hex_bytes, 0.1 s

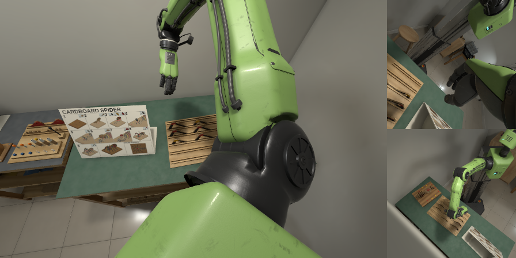R -104 426 458, -31 95 -10, 18 -4 -98, 20, tips 15 29 125, 23 65 126, 6 64 125, -10 40 66. Base. Head -52 58. Camera 829, 0 85 53, 100 0 0

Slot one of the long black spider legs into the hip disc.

8287F4897800800800CAE800800800800800800800800800800800800800800800800800
